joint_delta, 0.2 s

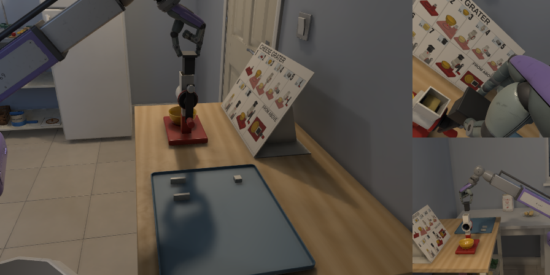R joints 11 123 168 -1 -87 2, 694 -117 299, -1 1 -100, 97 -24 -1, 19, tips 14 17 122, 15 69 123, 7 33 70, -8 29 64, -17 31 56. Torso joints 499. Base. Camera 324 -971 509, 40 79 -46, 90 -44 3

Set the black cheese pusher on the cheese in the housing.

R462494500480505532485t501514498i502487498m500500501r500500499l500500501 B500500500
